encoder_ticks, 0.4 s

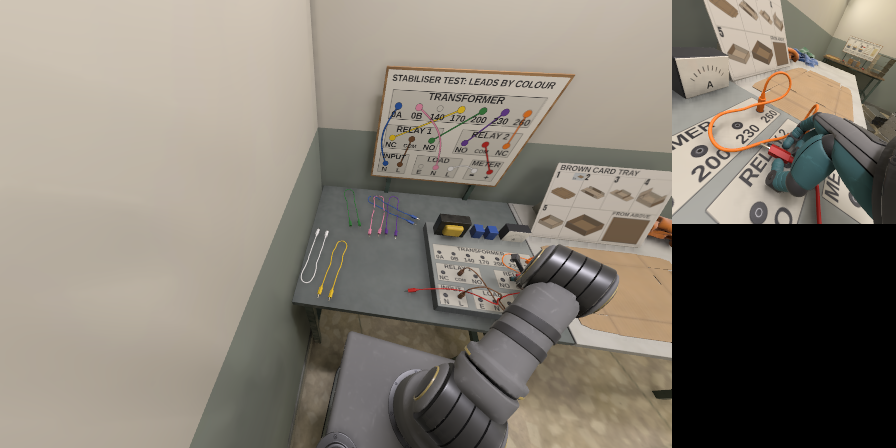R joints 31 54 -9 93 6 -10 46, 518 -344 44, 44 11 -89, 23 -97 0, 9, tips 15 24 91, 15 55 92, 6 37 62. Torso joints 598. Base. Camera 14 178 765, 62 17 -77, 26 -97 0
2397,2665,1945,3102,2115,1930,2576,9,15,24,91,15,55,92,6,37,62,598,0,0,2048

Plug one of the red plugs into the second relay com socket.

2397,2665,1945,3102,2115,1930,2576,1,15,29,91,16,48,92,6,37,62,598,0,0,2048
